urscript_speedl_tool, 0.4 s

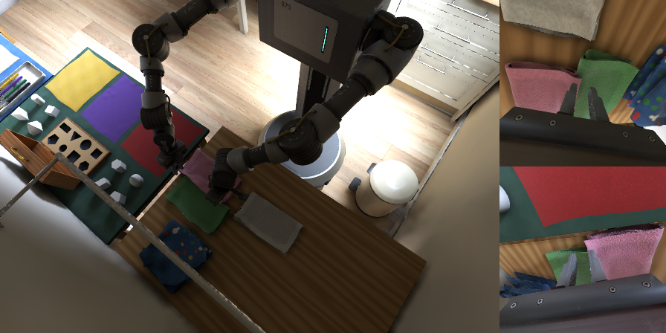R -377 1102 440, -3 96 -27, 59 24 77, 22. L -208 1102 310, -25 96 -10, -59 -24 -77, 22. Base. Camera 1949, -7 93 37, 100 8 0

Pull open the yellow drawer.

speedl(in_tool([-0.017, 0.009, -0.120, 0.23, -0.14, -0.05]), a=5) # right
rq_move(204) # right
speedl(in_tool([-0.015, -0.009, -0.121, -0.22, -0.16, 0.04]), a=5) # left
rq_move(204) # left
set_base([0.000, 0.000, 0.000])
